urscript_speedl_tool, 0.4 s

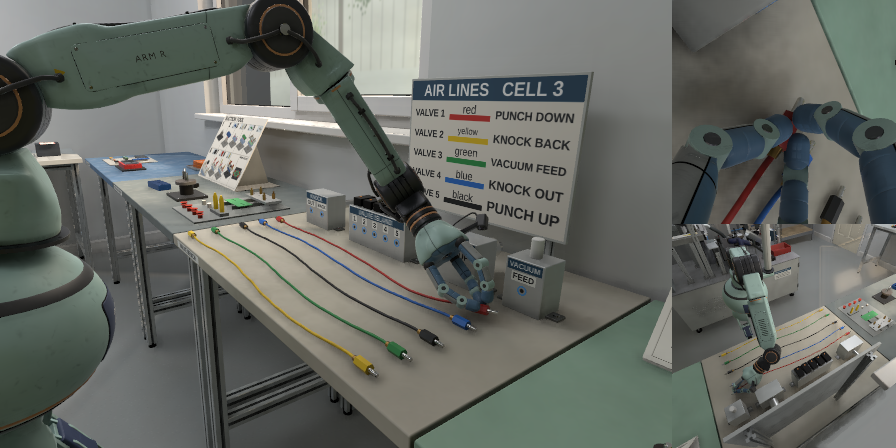R 234 319 668, 46 61 -64, -52 -40 -75, 7, tips 0 -2 145, 13 8 147, -7 15 148. Base. Camera 349, 0 28 96, 100 0 0

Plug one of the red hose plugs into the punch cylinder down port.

speedl(in_tool([0.007, 0.029, -0.083, 0.40, 0.21, -0.40]), a=5)
rq_move(247)
set_thumb([0.000, 0.000, 0.000])
set_index([0.000, 0.000, 0.000])
set_middle([0.000, 0.000, 0.000])
set_base([0.000, 0.000, 0.000])
